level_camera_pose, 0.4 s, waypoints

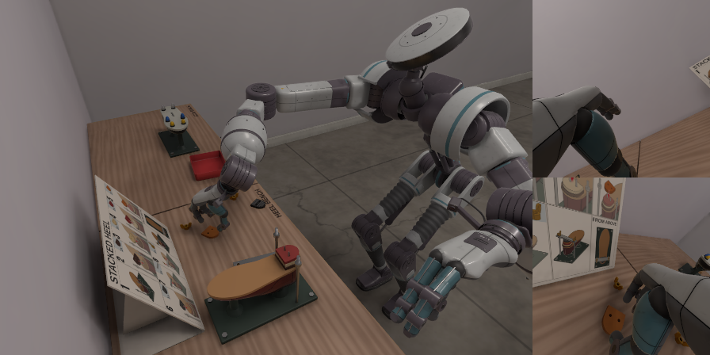R -201 723 811, 0 100 0, -86 0 52, 37, tips 22 19 143, 22 98 145, 9 54 93. L 232 480 316, -50 78 -37, 63 62 46, 119, tips 21 14 152, 30 -130 154, 6 -130 154. Base. Camera 761, -2 56 83, 100 3 0
R450681453500600500414500552037t500500500i500500500m500500500 L558620329450578463563562546119t500500500i500500500m500500500 B500500500

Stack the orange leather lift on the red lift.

R450682453499600500414500552037m500500499
